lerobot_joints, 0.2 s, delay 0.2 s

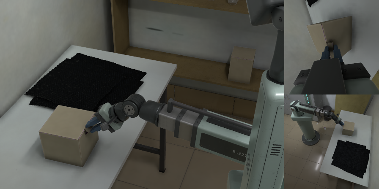R joints -69 93 41 45 10 -43 77, 297 711 892, 16 76 -63, -13 -62 -77, 17. Camera -826 400 1922, 79 9 -61, 9 -100 -2
{"j1.pos": -68.8, "j2.pos": 92.9, "j3.pos": 40.6, "j4.pos": 45.1, "j5.pos": 10.3, "j6.pos": -42.9, "j7.pos": 76.8, "grip.pos": 18}

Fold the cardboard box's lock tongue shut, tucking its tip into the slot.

{"j1.pos": -69.2, "j2.pos": 95.1, "j3.pos": 54.7, "j4.pos": 59.1, "j5.pos": 7.2, "j6.pos": -53.5, "j7.pos": 79.3, "grip.pos": 14}
